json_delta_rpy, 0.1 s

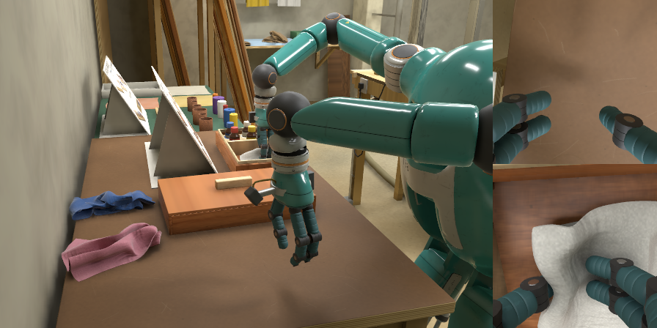R 368 -449 34, -1 0 -100, 4 100 -1, 18, tips 0 -18 145, 12 17 146, -12 17 146. L 518 187 87, -5 2 -100, 20 -98 -3, 40, tips 0 29 145, 12 -28 146, -12 -28 146. Base. Camera 784 855 502, -25 -90 -34, -96 27 0

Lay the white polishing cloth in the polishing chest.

{"right": {"position": {"x": -0.1, "y": -0.8, "z": -0.3}, "rotation": {"roll": 0.0, "pitch": -0.2, "yaw": 0.0}, "grip": 0.35}, "left": {"grip": 0.31}}
